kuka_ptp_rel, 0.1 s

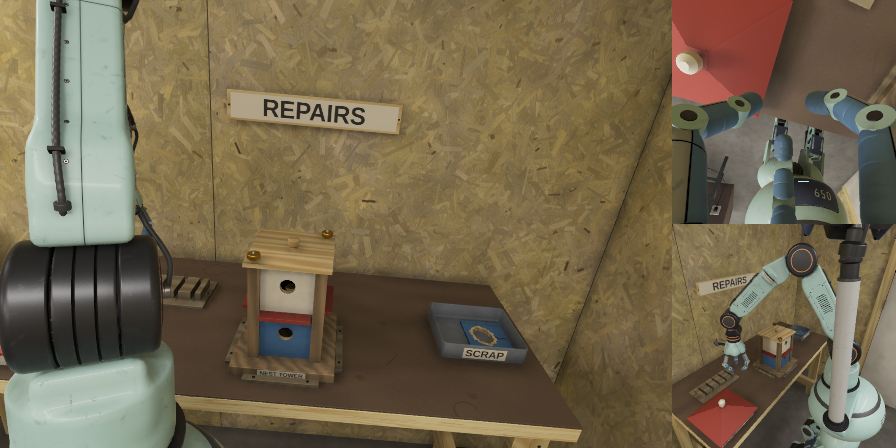R joints -28 20 111 -6 43 133, 386 207 221, 0 -1 -100, -19 -98 1, 42, tips 0 -29 146, 25 14 147, -26 14 147. Torso joints 280. Base. Camera -339 -224 610, 93 -1 -37, 3 -100 9

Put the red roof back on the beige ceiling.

PTP_REL {A1 -2.83, A2 2.42, A3 -1.88, A4 -0.52, A5 -0.23, A6 0.48}
